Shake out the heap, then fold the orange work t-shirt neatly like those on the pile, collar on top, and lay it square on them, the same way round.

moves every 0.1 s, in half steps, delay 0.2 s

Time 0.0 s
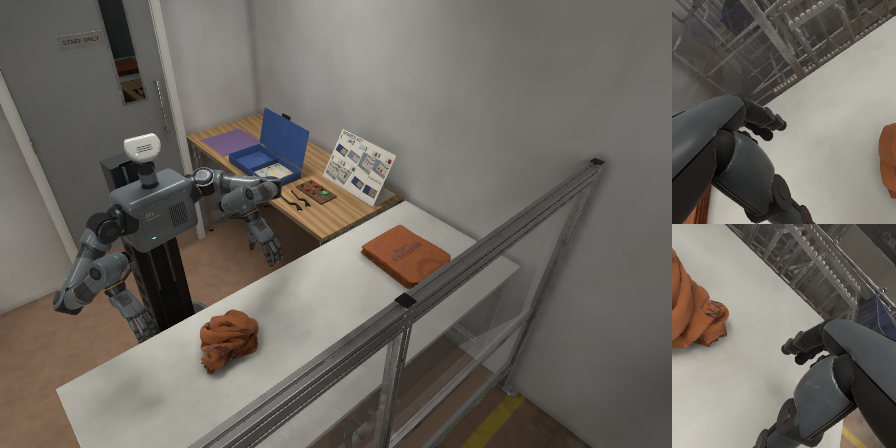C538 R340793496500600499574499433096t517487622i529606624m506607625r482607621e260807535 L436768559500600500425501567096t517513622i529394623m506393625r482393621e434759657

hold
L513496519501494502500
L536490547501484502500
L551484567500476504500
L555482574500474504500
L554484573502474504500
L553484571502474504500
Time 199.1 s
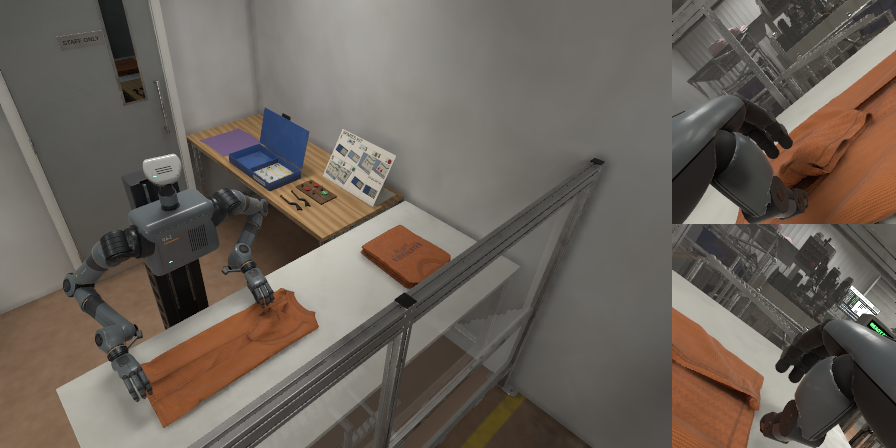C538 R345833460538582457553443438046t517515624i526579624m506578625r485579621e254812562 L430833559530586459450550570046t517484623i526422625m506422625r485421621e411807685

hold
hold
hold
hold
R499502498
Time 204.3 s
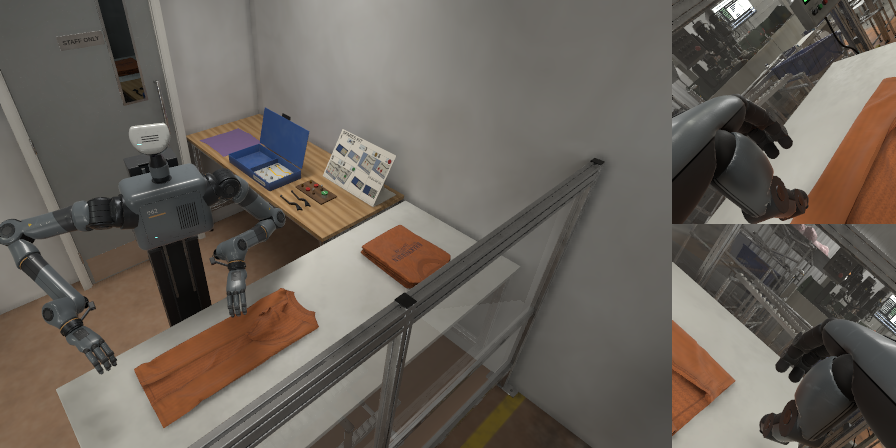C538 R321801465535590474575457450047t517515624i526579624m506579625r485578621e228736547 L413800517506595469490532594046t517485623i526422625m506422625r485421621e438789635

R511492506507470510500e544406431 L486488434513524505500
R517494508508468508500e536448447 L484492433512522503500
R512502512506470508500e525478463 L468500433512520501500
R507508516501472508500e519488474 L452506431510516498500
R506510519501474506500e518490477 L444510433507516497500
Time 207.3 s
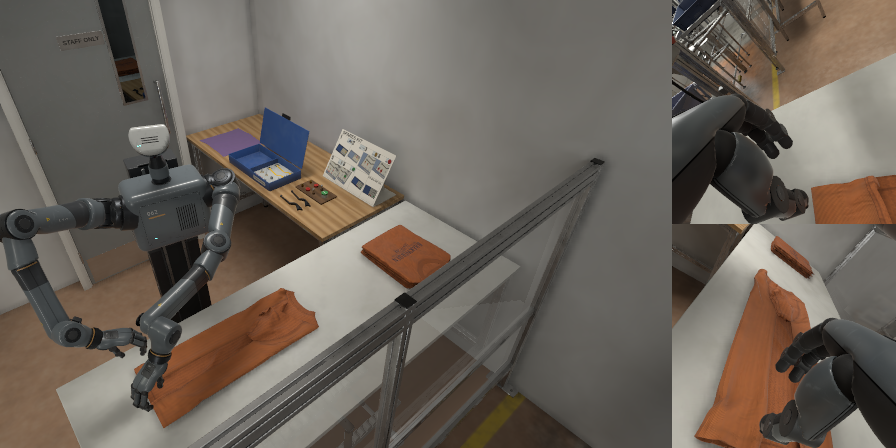C538 R332813484514599507589484543047t517515624i526579624m506579625r485578621e268703509 L362813444503600505552495585046t517485623i526422625m506422625r485421621e399753547

R499554498e503550497 L500554500e496548502
R500546500e500546500 L501548502e498546501
R501538502e498540501 L501538502e503542501
R501528502e494534507 L500526500e508538499
L500512500
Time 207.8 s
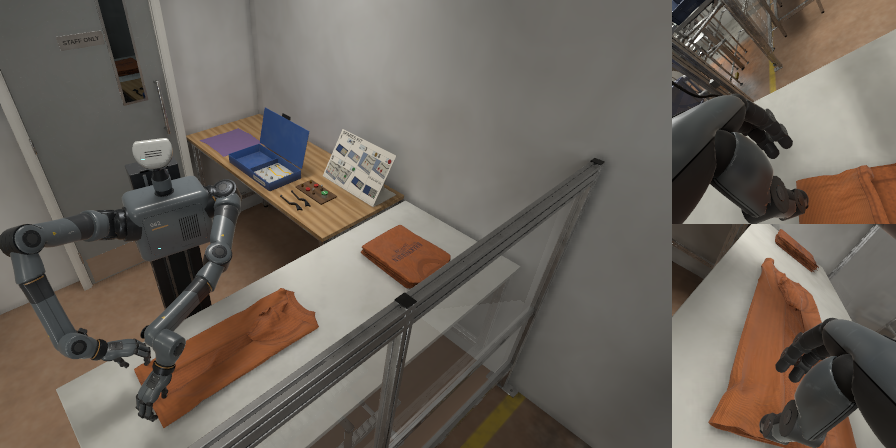C538 R332826483514599507589484543047t517515624i526579624m506579625r485578621e268716509 L362826444503600505552495585046t517485623i526422625m506422625r485421621e398765547

L500502500
hold
hold
hold
hold
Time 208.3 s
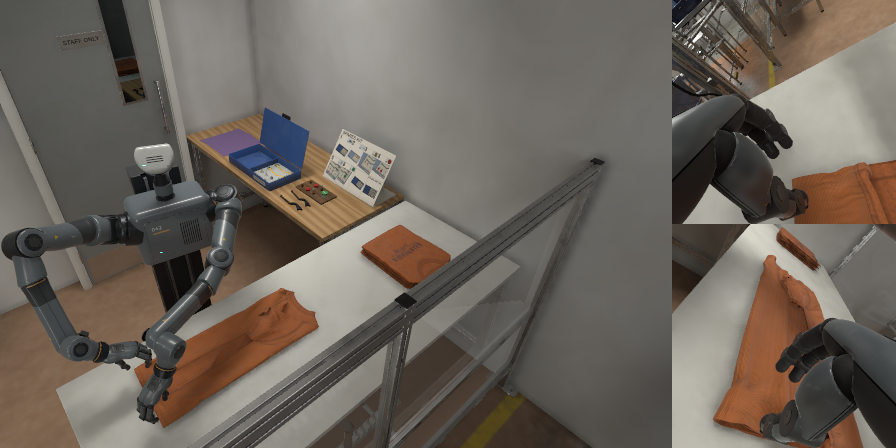C538 R332827483514599507589484543047t517515624i526579624m506579625r485578621e267718509 L362827444503600505552495585046t517485623i526422625m506422625r485421621e399768547

R501500497497500499500
R502498490492502497500
R505496481487502495500
R506494469480502494500e492498506
R507490457473504492500e489494509
R508488448466506493500e481498513
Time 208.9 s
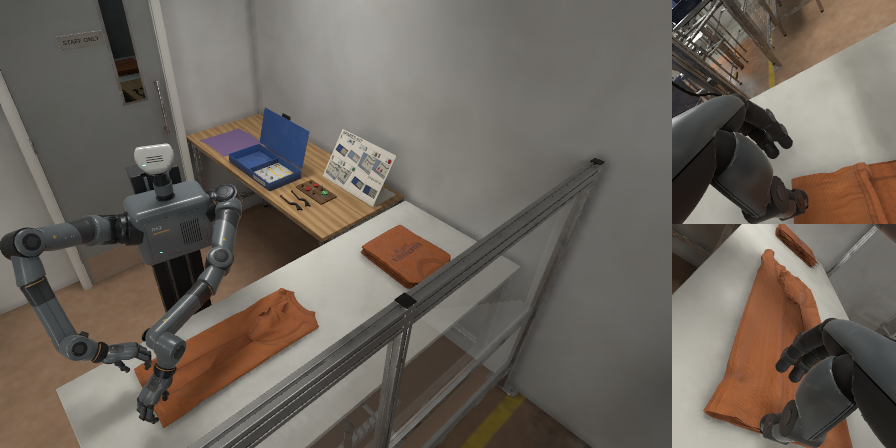C538 R333827479518598498589485543047t517515624i526579624m506579625r485578621e265718510 L362827444503600505552495585046t517485623i526422625m506422625r485421621e399768547

R503484442462508493500e474500516
R498482435458508494500e470502517
R494478431454508499500e467506519
R486476429451508502500e463508521
R478476431453510508500e461512521
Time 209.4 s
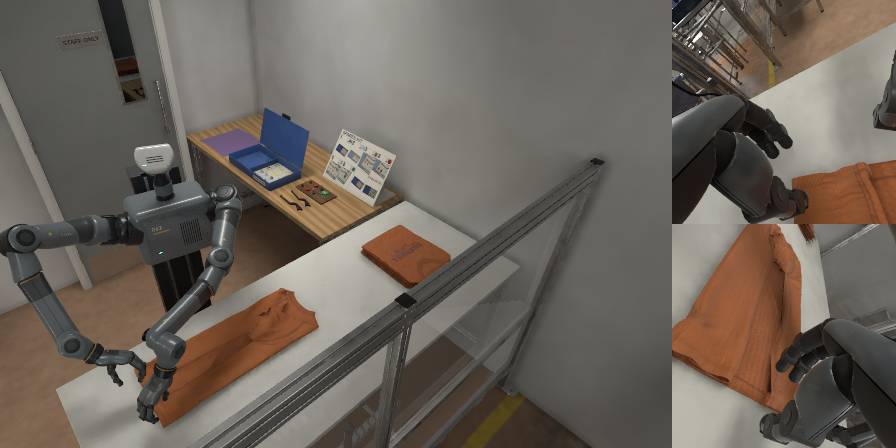C538 R334822461521590462591495541047t517515624i526579624m506579625r485578621e259719514 L362827444503600505552495585046t517485623i526422625m506422625r485421621e399768547

R470478437455510513500e462516523
R463482446459508520500e460522524
R458486459462504528500e458524525
R456490475468500532500e458530525
R457498493479496536500e461538521
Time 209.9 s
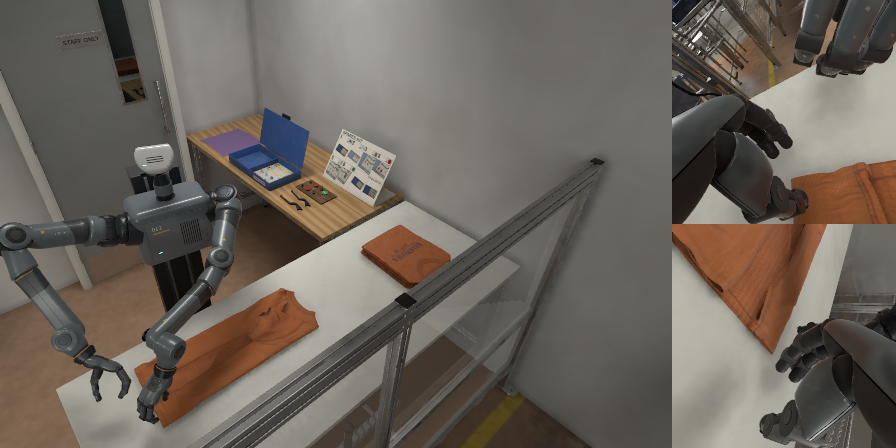C538 R325815444506570428592523531047t517515624i526579624m506579625r485578621e249723520 L362827444503600505552495585046t517485623i526422625m506422625r485421621e399768547

R452504501490498537500e458552523
R448508505504508529500e456572524
R451512508515518513500e456590528
R458514510522526501500e466602526
R467518514528530494500e476608526 Le500502500
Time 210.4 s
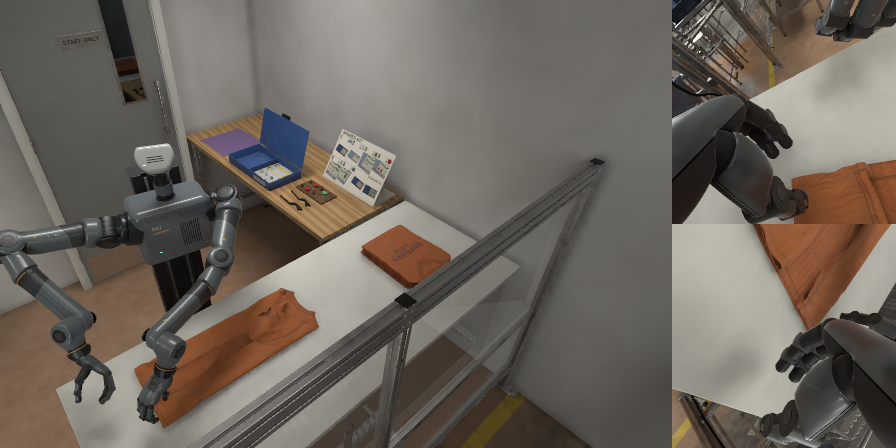C538 R311817443486565426585547526047t517515624i526579624m506579625r485578621e238739527 L362827444503600505552495585046t517485623i526422625m506422625r485421621e399768547

R481522521532528488500e488610523
R494526531536522487500e500608520
R507528541537516486500e512606517
R518526547538508483500e520600515
R527524551538502483500e528594514
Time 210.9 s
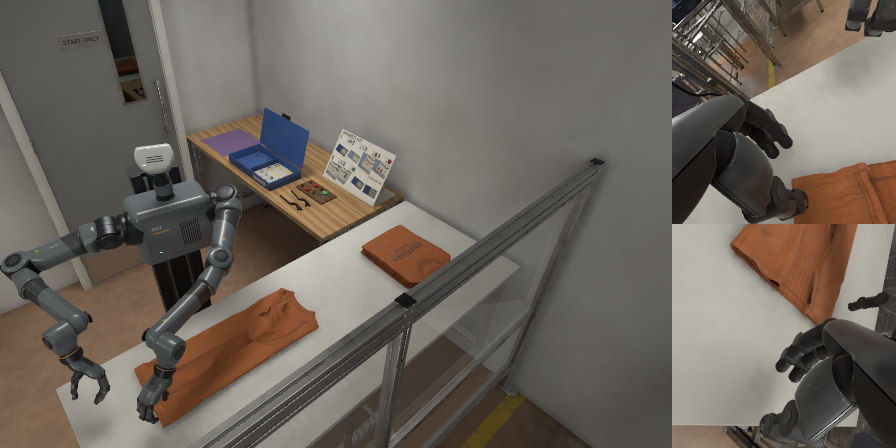C538 R307824451480586453593531518047t517515624i526579624m506579625r485578621e236768533 L362827444503600505552495585046t517485623i526422625m506422625r485421621e399768547

R534518553536498482500e535586511
R539514553534494483500e541580508
R540508550531490482500e544572507
R541504548528486483500e545564504
R539502544526486484500e543554503
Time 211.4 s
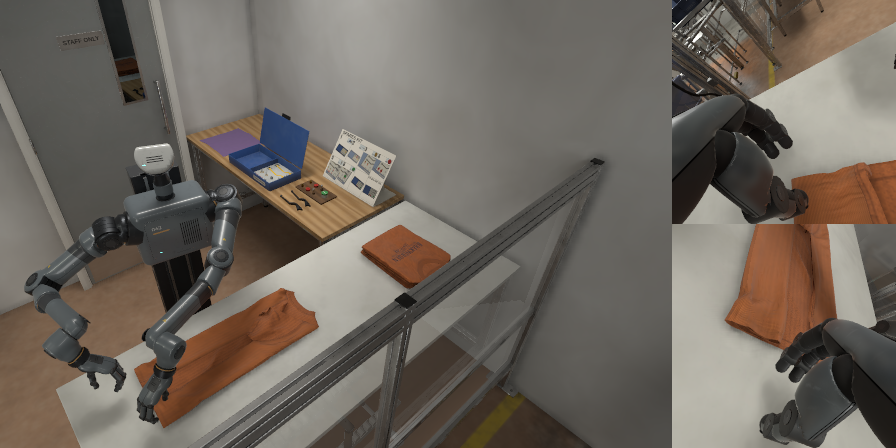C538 R315829465495598481596510527047t517515624i526579624m506579625r485578621e243787535 L362827444503600505552495585046t517485623i526422625m506422625r485421621e399768547

R535500539522486486500e541546504
R531496535518486486500e537538504
R526496530515488489500e532530503
R520496522509490492500e527524501
R514496516507494495500e519516503
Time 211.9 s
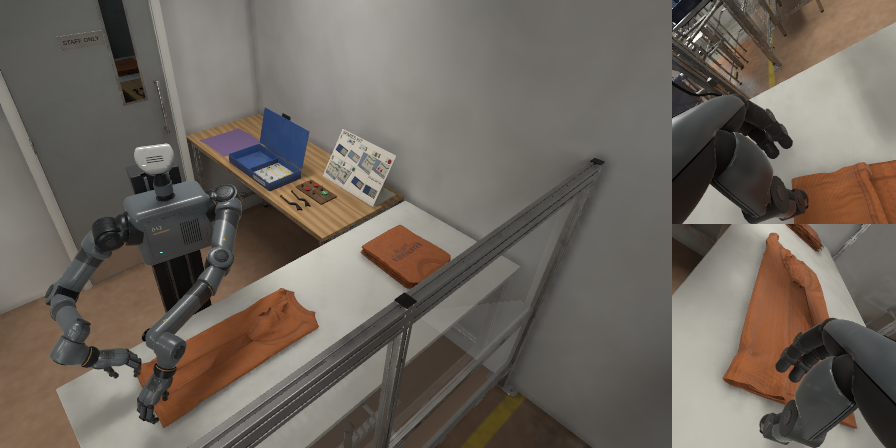C538 R326829478511599503591489540047t517515624i526579624m506579625r485578621e256803537 L362827444503600505552495585046t517485623i526422625m506422625r485421621e399768547

R508498509505496496500e512510501
hold
R501500502
hold
hold
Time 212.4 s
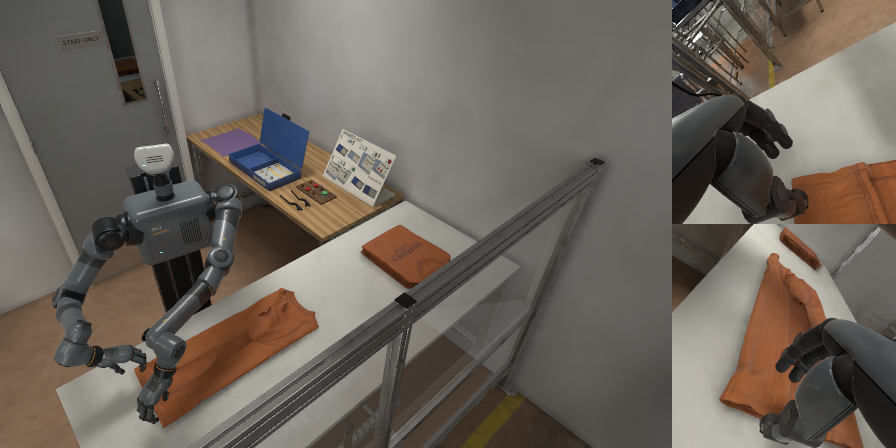C538 R328829480514599507589484543047t517515624i526579624m506579625r485578621e258805537 L362827444503600505552495585046t517485623i526422625m506422625r485421621e399768547

hold
R500508500e500508500 L500508500e503510501
R500524500e500524500 L500524500e503526501
R500538500e500538500 L500538500e503540501
R500542500e502542499 L500542500e503544501
R500536500e502538499 L500536500e502538499
R500522500e501524497 L500522500e500524500
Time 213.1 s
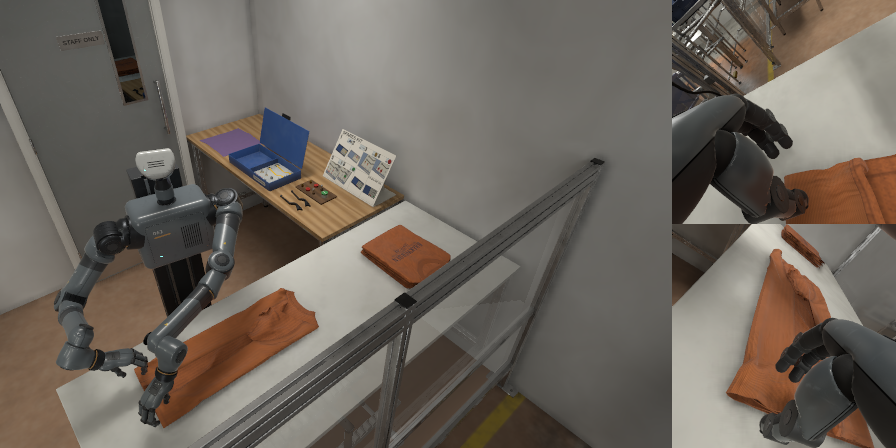C538 R328836480514599507589484543047t517515624i526579624m506579625r485578621e258812537 L362835444503600505552495585046t517485623i526422625m506422625r485421621e399775547

hold
hold
hold
hold
R504502505 L501504502
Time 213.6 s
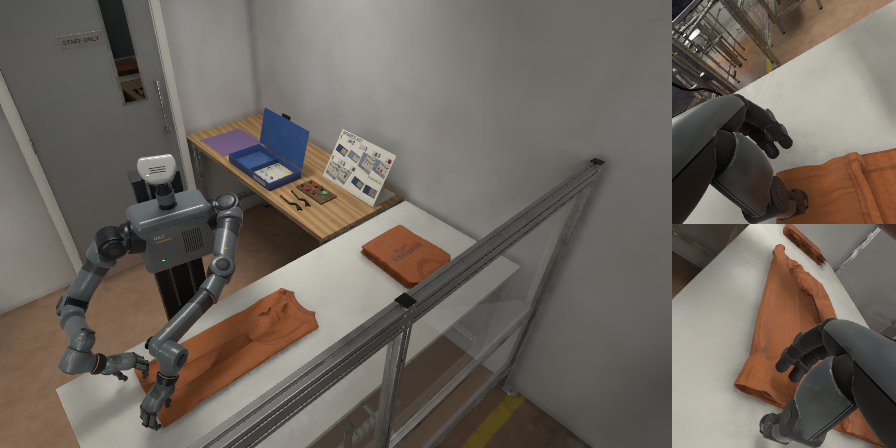C538 R328839480514599507589484543047t517515624i526579624m506579625r485578621e258815537 L362837444503600505552495585046t517485623i526422625m506422625r485421621e399778547

R508502509 L501506502
R512500512 L502506504e509498500
R512500512 L502506504e512496501
R512502512 L502508504e511496500
R509502511 L501508502e507496501
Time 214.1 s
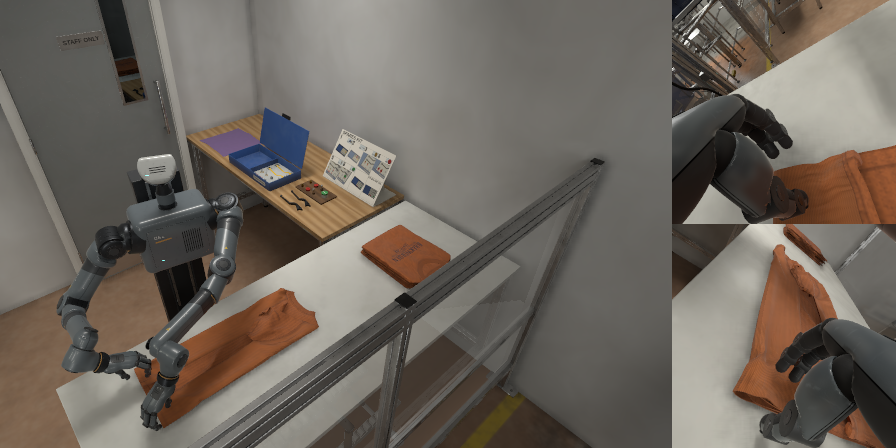C538 R330839482514599507589484543047t517515624i526579624m506579625r485578621e258816538 L362838444503600505552495585046t517485623i526422625m506422625r485421621e400778547

R505502507 L501504502e504500500
Le503500501
R501500502
hold
hold
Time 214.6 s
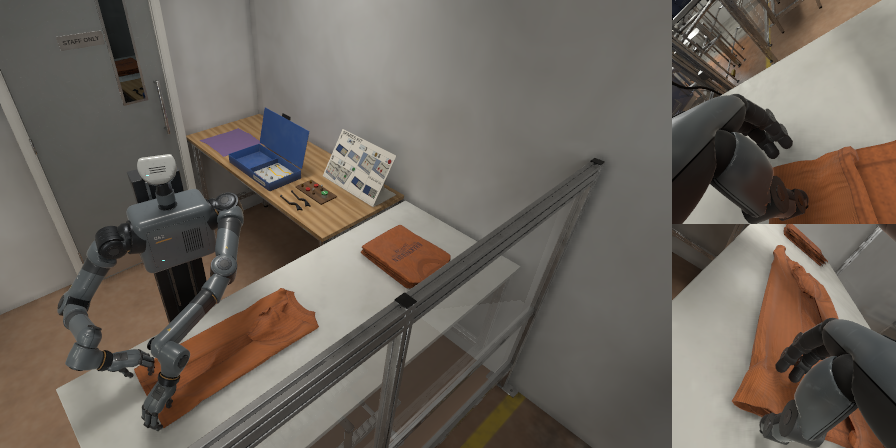C538 R332839484514599507589484543047t517515624i526579624m506579625r485578621e259816539 L363840445503600505552495585046t517485623i526422625m506422625r485421621e401778547

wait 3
R502498499
hold
R501500502
hold
R500502500 L500502500
R500504500 L500506500
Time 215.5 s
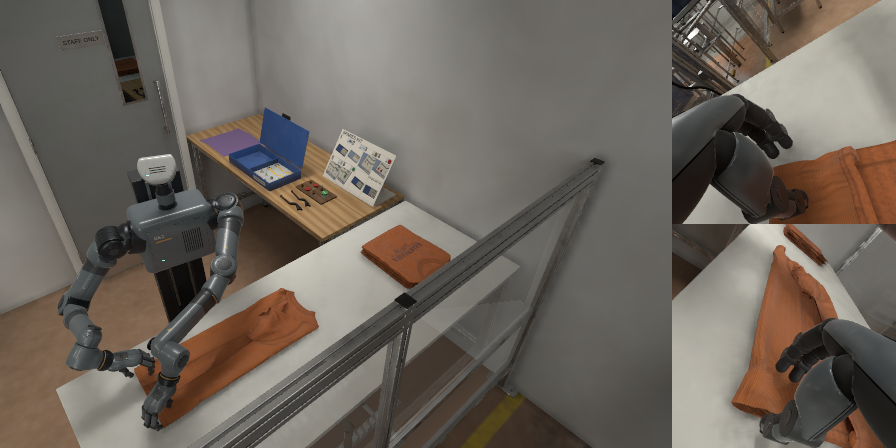C538 R332839484514599507589484543047t517515624i526579624m506579625r485578621e259816539 L363840445503600505552495585046t517485623i526422625m506422625r485421621e401778547

R500508500 L500508500
R498510501 L500508500e500492500
R498508501 L500508500e500490500
R500508500 L500506500e499494498
R500510500 L498508501e496496500
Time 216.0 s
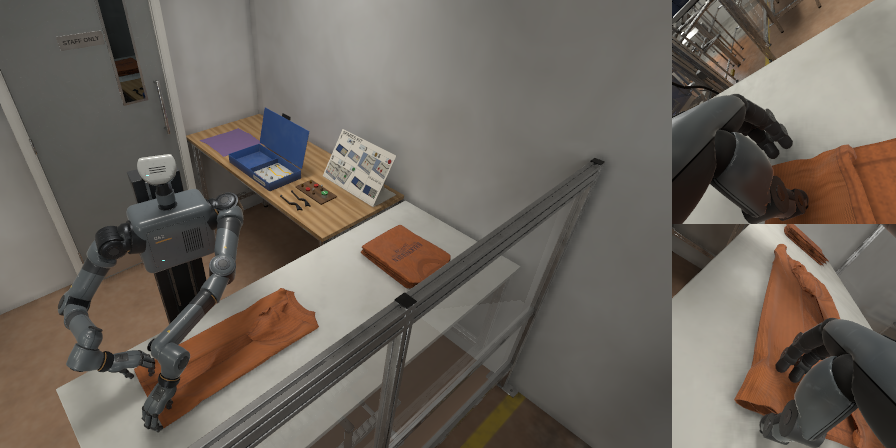C538 R332841484514599507589484543047t517515624i526579624m506579625r485578621e259817539 L363842444503600505552495585046t517485623i526422625m506422625r485421621e401777546

R500508500 L500508500e496496500
R499508503 L500508500e496498500
R499508503 L500508500e494498501
R500500500 L500500500
Rt501500500
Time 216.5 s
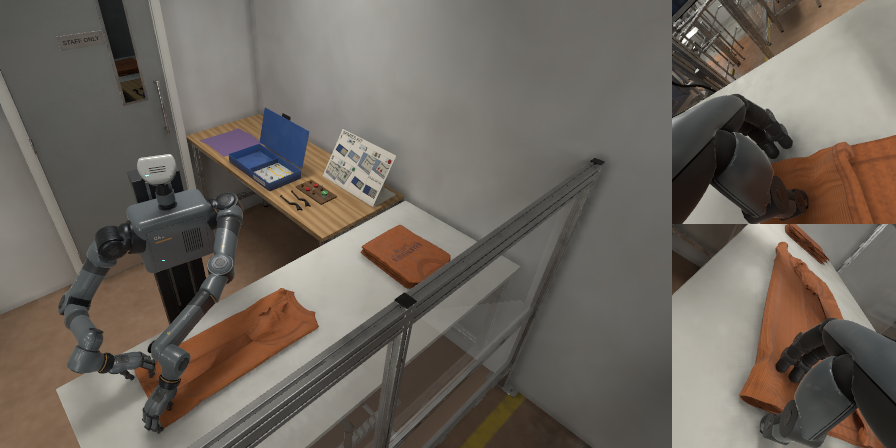C538 R332843484514599506589485543047t516515624i526579624m506579625r485578621e259817540 L362844445503600504552495585046t517485623i526422625m506422625r485421621e399776546

L502500499
hold
hold
hold
hold
R501502502 L500502500
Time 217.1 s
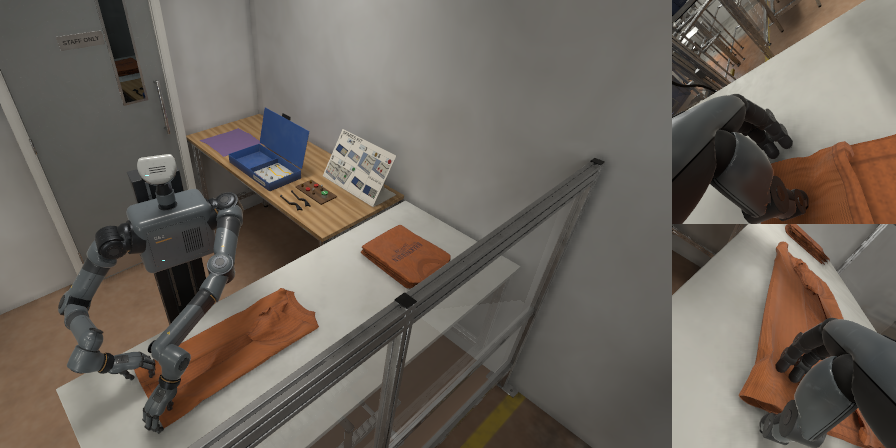C538 R332843484514599507589484543047t517515623i526579624m506579625r485578621e259817540 L362843445503600505552495585047t517485623i526422625m506422625r485421621e400776546

R503504501 L500504500t500501500
R503506501 L500506500
Rt500502500i500499500m500498500r500499500 L500508500t500498500i500502500m500502500r500501500
Rt501505500i500498500r501494500 L501506502t500495500i500503500m500501500r501506500
R503506501502500499500t501515498i499492499m500496499 L502506504t501486498i499507499m500503499
Rt502525495i499487498m500493498 L503506503t502477496i499513498m500506499r500505500
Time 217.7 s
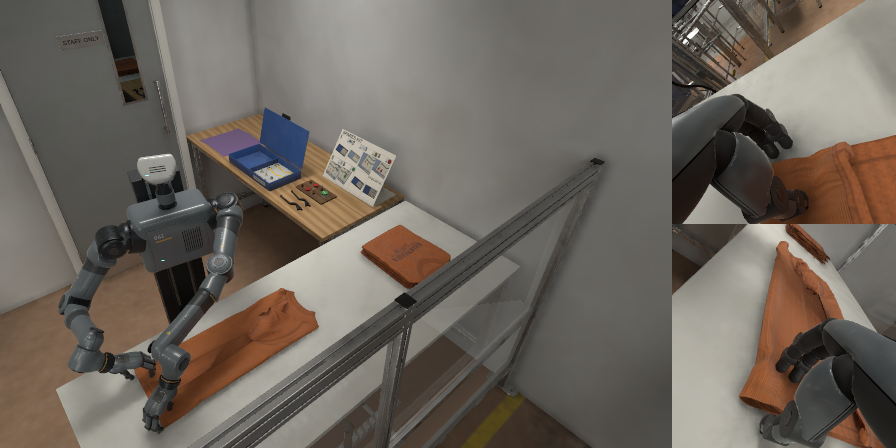C538 R332843484514599506589485543047t516515623i526578624m506578625r485578621e259817540 L362844445502600504552495585046t517485623i526422625m506423624r485422621e399776546

R505504502t503530492i499484497m500491498r500497500 L504506505t503467490i498519496m500510498r500503500
Rt503526491i499484496m500489498r500495500 Lt503471490i499517496m500511498r500505500
R504500500t501516495i499488498m500491499r501493500 L502504504t502482493i499512497m500510498r501507500
R503504501t500505499i499493499m500493499r501493500 L502504504t501493498i499508498m500507499r501507500
R503506503t500500501i500495499m500496500r501493500 L504504505t500498500i500505499m500504500r501506500
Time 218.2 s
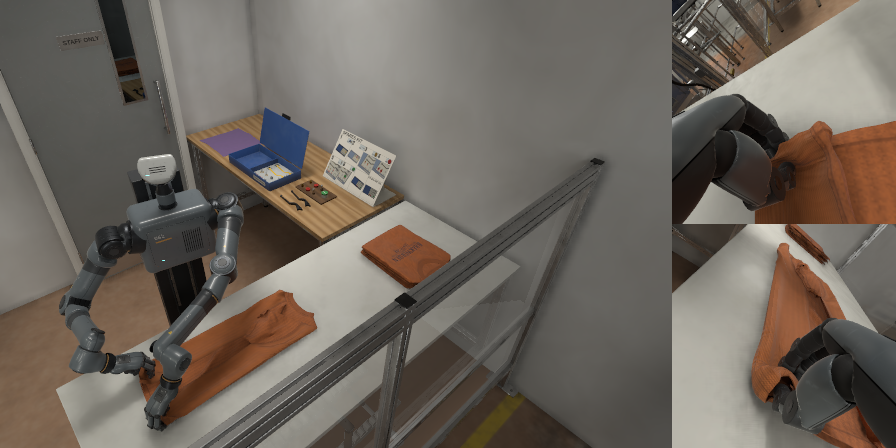C538 R333844484514599507589484543001t519546617i525561622m506565622r485568621e259817540 L363844445503600505552495585004t519456618i525438622m506434622r485431621e402777546

R503506503t500498502i500496500m500497501r501494500 Lt500499501i500505500r500505500
R505504502t499495503i500497500m500499501 L502506505t500500501m500502500r500504500
R504506500t499495503m500499501r500497500 Lt500497500i499506499m500504500r500503500
R504506500t499497502r500497500 L504508505t500495499i499507498m500504500r500503500
R503506501t500502500i500496499m500498500 L504508505t501488496i499511497m500506499
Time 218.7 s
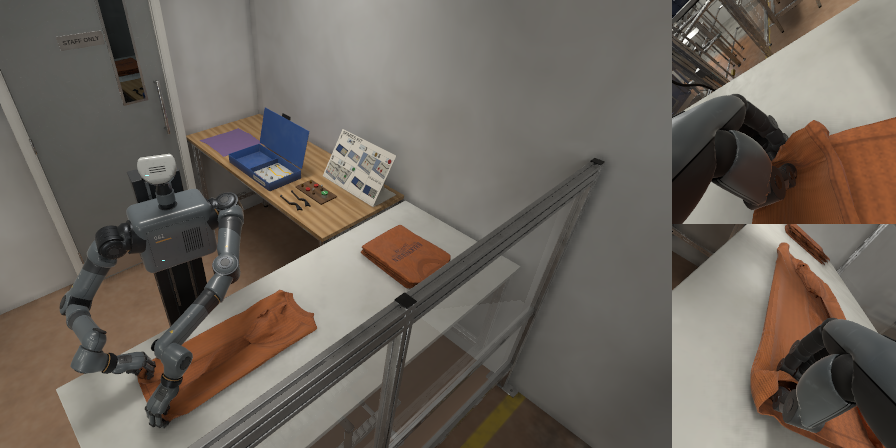C538 R334844485515599507589484543001t518542620i525559623m506561623r486560621e259817540 L363844446502600504552495585004t518458619i525439623m506437623r486439621e405777547

R503506501t500504499i500495499m500498500r500498500 L504508505t502486495i499512496m500507498r500502500
R504506500t501514494i499489496m500495498r500498500 L504510505t502481491i499516494m500509497r500502500
Rt502520491i499486495m500493498 L504510505t503479490i499517494m500509497r500503500
R503506501t503521489i499485494m500493497 L506508504i499518493m500509496
R503504501t504521490i499484494m500493498r500499500 L506508504m500509496
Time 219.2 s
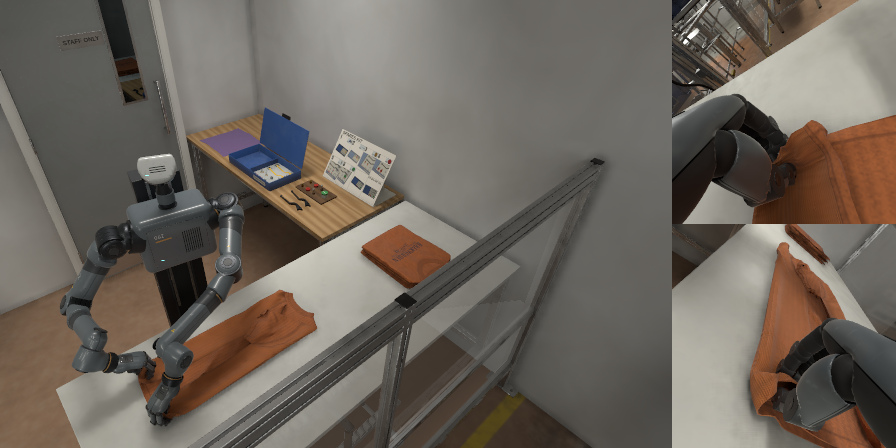C538 R334844485514599507589484543000t517544620i525559623m506558623r487557621e260818540 L364844447502600504552496585001t518457620i525439624m506439624r486442621e407777547

R505506502t504521489m500493497r500498500 L505508507t503478489i498519493m500510496r500502500
Ri499483493m500492497 L505508507
Rt504522489r500498500 Lr500502499
Li498520492m500510496r500503499
hold
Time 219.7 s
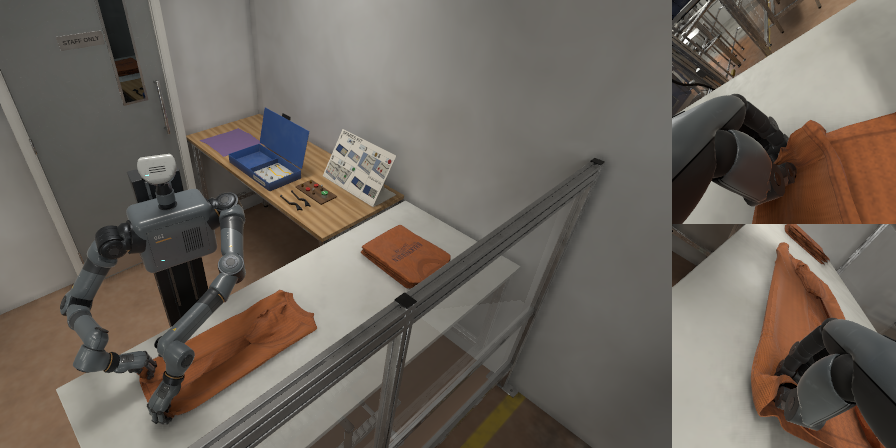C538 R335844485515599506589484543000t516544620i525558624m506557623r487554621e260818540 L364844448502600504552496585001t518457620i525439624m506440624r487443621e409777548

Ri499483493m500492497
Lt503477488
Lm500510495
Rt505523488r500499500
Ri499483493
Lm500510496
Rm500491497
hold
R503500501i499482493 L507502501
R503494503 L509496500
R503488503t505524488r500499500 L511488500i498520492m500511495
R502484504i499482492m500491496 L507484501
R502482504t505525487r500499500 L507482501t503476488i498520492
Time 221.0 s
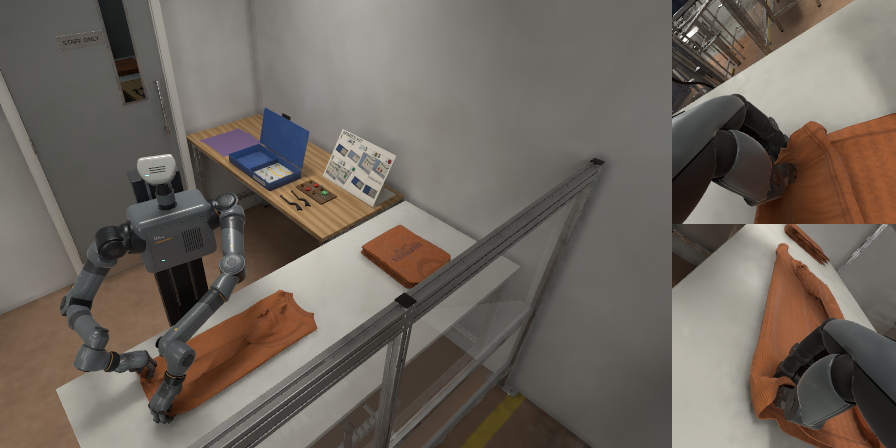C538 R336843486514599507589484543000t516544620i524557624m506556624r487553621e260818540 L365843448502600505552495585001t518457620i525439624m506440625r487444621e410777548

R502482504 L508482503
R507480506498500505500r500499500 L511480506498500501500r500502500
R513476510496500511500 L513476510496500502500i498521492
R516472512495500513500 L514474511496500502500
R516472512495500513500 L515474513496500502500i498521491r500502499
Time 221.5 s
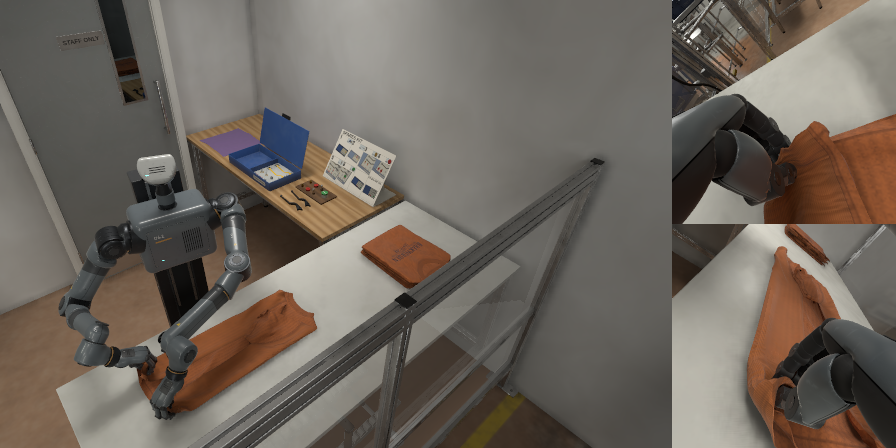C538 R337838487512599506589487543000t516544621i524557624m506556624r487552621e259817539 L368838449502600504552496585000t518457621i525440625m506440624r487445622e415775548

R514474511495500513500 L515474513496500502500t503475487m500511495r500502499
R515474513495500513500 L514474511
R510482509495500509500 L510482507498500501500
L503492503r500502500
hold
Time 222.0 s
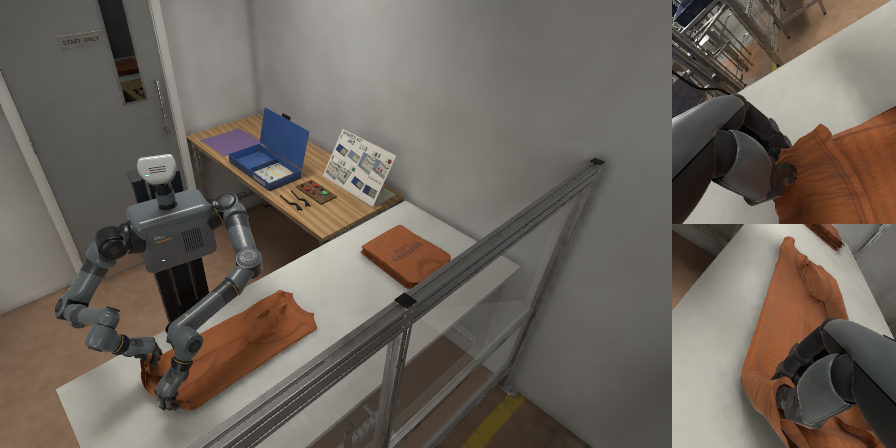C538 R340831490500600501590500543000t516544621i524557624m506556624r487552621e260814533 L371831452501600500552499585000t518457621i525440625m506441624r487445621e424773551

hold
R500500500
hold
hold
hold
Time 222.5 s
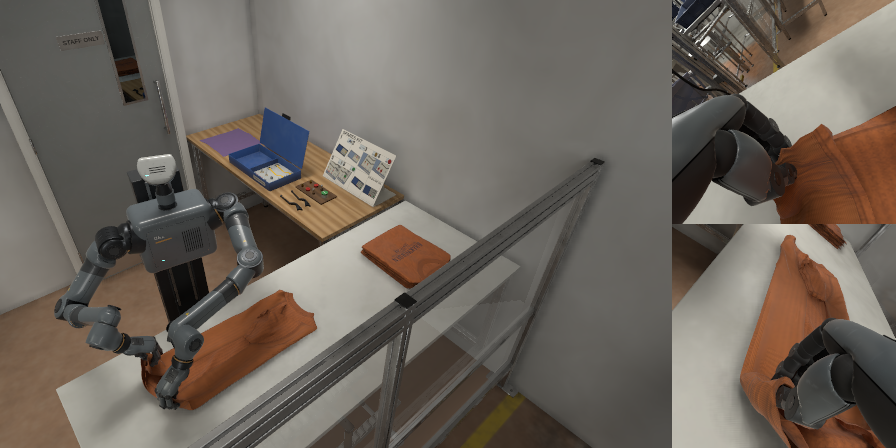C538 R340831490499600500590500543000t516544621i524557624m506556624r487552621e260814532 L371831452501600500552499585000t518457621i525440625m506441624r487446622e425773552

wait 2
R498500501
R492508497504500494500
R486516493506500489500
R483520490506500484500
R482520488506500484500
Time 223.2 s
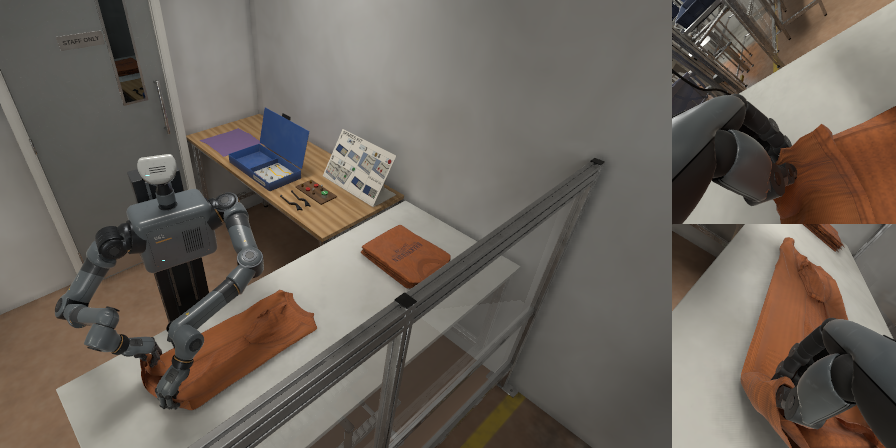C538 R340832490502600502590497543000t516544621i524557624m506556624r487552621e260814533 L372831452501600500552499585000t518457621i525440625m506441624r487446622e425773552

R484520488506500484500
R484520489505500487500
R484518489506500489500
R485518491506500489500
R485516491504500489500
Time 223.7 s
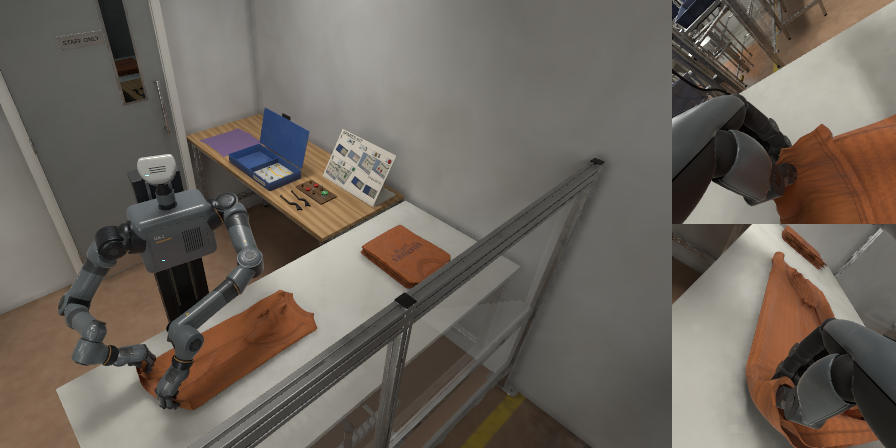C538 R335838486517598508589481543000t516544621i524557624m506557624r487552621e259817540 L371831452501600500552499585000t518457621i525440625m506441624r487446622e425773552

R486516493505500491500
hold
R497504499501500497500
R500500500
hold
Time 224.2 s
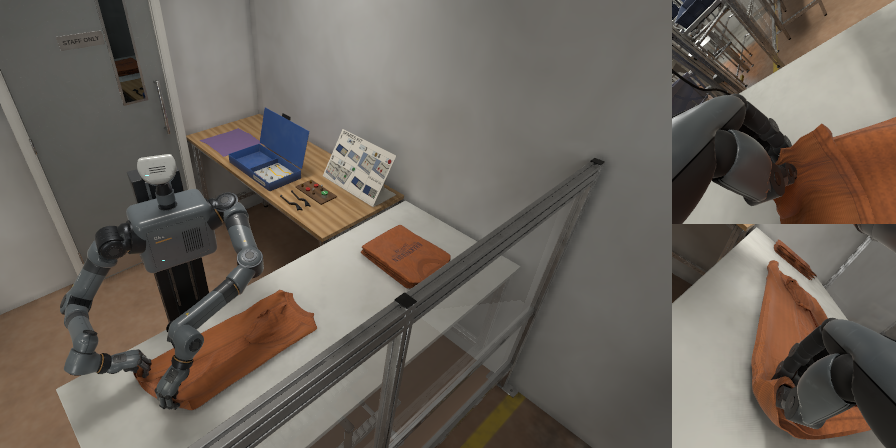C538 R333841485524596512587474542000t516544620i524557624m506557624r487552621e259818541 L371831452501600500552499585000t518457621i525440625m506441624r487446622e425773552

Rt505524488
Rt503513494i499491496m500498498r499507501
Rt501489502i501508500m500512501r499514501
Rt500473503i502519500m500516500r498525501
Rt501469503i502522500m500516500r498519499
Rt500478501i501515500m500513500r499511499
